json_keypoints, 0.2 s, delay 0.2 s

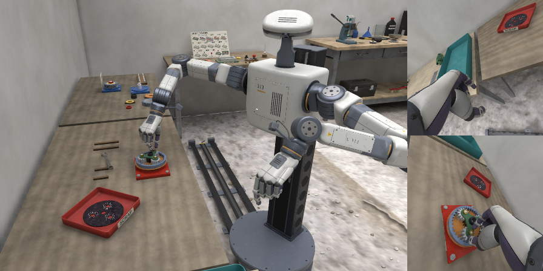R 481 -334 85, 0 0 -100, 94 33 0, 8, tips 15 31 125, 15 63 126, 7 44 74, -10 40 66, -21 39 60. L 495 276 163, 0 0 -100, -99 17 0, 32, tips 15 -14 124, 15 -79 126, 6 -43 74, -9 -40 66, -21 -39 60. Base. Camera 1109 682 705, -61 -67 -44, -74 67 -1
{"right": {"points": [480.5, -333.3, 204.6, 467.6, -338.2, 84.6, 493.7, -329.0, 84.6], "thumb": [14.9, 30.6, 124.8], "index": [15.1, 63.0, 125.6], "middle": [6.6, 43.5, 73.7], "ring": [-9.8, 40.1, 65.9], "little": [-21.0, 39.5, 59.8]}, "left": {"points": [494.8, 276.4, 282.7, 469.1, 280.7, 162.7, 520.2, 271.8, 162.6], "thumb": [14.6, -14.3, 124.4], "index": [15.0, -79.2, 125.6], "middle": [6.0, -43.2, 74.0], "ring": [-9.5, -40.2, 65.8], "little": [-21.1, -38.9, 59.8]}, "base": [0.0, 0.0, 0.000]}

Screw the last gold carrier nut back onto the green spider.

{"right": {"points": [480.6, -333.6, 203.5, 471.2, -337.1, 83.5, 490.1, -330.5, 83.5], "thumb": [15.0, 37.7, 123.8], "index": [16.1, 57.0, 125.7], "middle": [6.5, 43.5, 73.9], "ring": [-9.9, 40.2, 65.4], "little": [-20.8, 39.5, 59.9]}, "left": {"points": [494.8, 276.4, 282.7, 469.0, 280.6, 162.7, 520.3, 271.7, 162.6], "thumb": [14.8, -13.8, 124.9], "index": [15.0, -79.4, 125.7], "middle": [6.0, -43.3, 74.0], "ring": [-9.5, -40.4, 65.7], "little": [-20.9, -38.9, 59.9]}, "base": [-0.1, 0.0, 0.000]}
